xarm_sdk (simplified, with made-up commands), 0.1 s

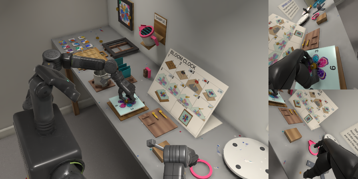R 436 -266 133, 0 0 -100, 91 42 0, 61, tips 15 -5 125, 15 99 125, 6 43 74, -10 41 65, -21 39 59. L 501 264 35, 0 0 -100, -49 87 -1, 9, tips 19 -30 106, 18 -63 108, 7 -45 62, -10 -43 56, -22 -41 51. Base. Camera -8 -670 979, 40 67 -63, 86 -51 0
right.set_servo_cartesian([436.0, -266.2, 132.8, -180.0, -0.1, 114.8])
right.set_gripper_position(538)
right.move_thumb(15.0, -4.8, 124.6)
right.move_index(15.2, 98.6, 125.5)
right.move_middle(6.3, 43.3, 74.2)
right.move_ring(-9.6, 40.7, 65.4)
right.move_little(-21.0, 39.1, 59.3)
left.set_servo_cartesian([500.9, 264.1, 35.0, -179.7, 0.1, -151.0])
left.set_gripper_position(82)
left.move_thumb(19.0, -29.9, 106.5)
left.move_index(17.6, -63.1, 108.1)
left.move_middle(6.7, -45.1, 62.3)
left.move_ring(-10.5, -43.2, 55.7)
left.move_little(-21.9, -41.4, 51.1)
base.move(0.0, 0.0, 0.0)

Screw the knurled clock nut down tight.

right.set_servo_cartesian([436.1, -266.2, 132.7, -180.0, -0.1, 114.8])
right.set_gripper_position(541)
right.move_thumb(14.7, -5.6, 124.2)
right.move_index(15.2, 98.2, 124.9)
right.move_middle(6.3, 43.3, 74.3)
right.move_ring(-9.7, 40.7, 64.8)
right.move_little(-20.7, 39.1, 59.3)
left.set_servo_cartesian([499.7, 264.4, 33.8, -179.8, 0.0, -151.2])
left.set_gripper_position(62)
left.move_middle(6.7, -45.2, 62.2)
left.move_ring(-10.7, -43.5, 55.4)
left.move_little(-21.4, -41.3, 51.1)
base.move(0.0, 0.1, 0.0)
